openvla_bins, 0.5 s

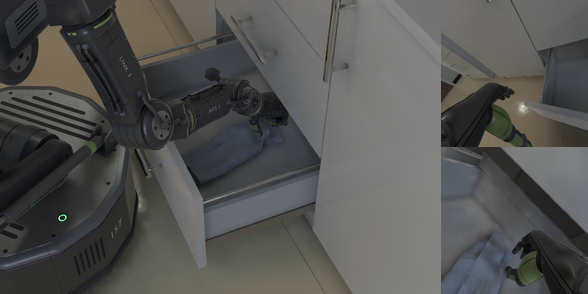R 111 -48 1756, 6 65 76, 78 -51 37, 17, tips 15 25 124, 15 70 125, 6 43 74, -9 40 65, -21 39 60. L -281 -293 1680, 2 68 73, -41 67 -62, 96, tips 15 12 123, 21 -106 124, 4 -106 125, -13 -107 122, -28 -104 102. Camera 1420, -2 -68 -73

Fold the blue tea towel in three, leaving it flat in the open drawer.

136 127 136 119 119 76 18 129 134 128 128 123 128 128 128 128 128 128 128 128 128 128 128 128 128 128 128 128 255 128 128 128 128 128 128 128 128 128 128 128 128 128 128 128
